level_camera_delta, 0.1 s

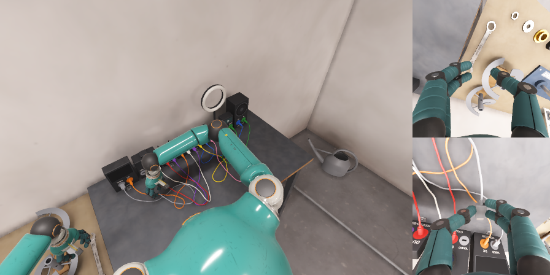R -289 904 532, -13 99 2, -52 -5 -85, 14, tips 0 -17 144, 12 14 146, -12 14 146. L -534 852 262, -10 99 6, -51 0 -86, 33, tips 0 26 145, 12 -25 146, -12 -25 146. Base. Camera 994, -4 72 69, 100 6 0

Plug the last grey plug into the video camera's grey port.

R465505543501525500486t500530484i500476489m500475487 L500500500500500500499t500499500i500500500m500500500 B500500500
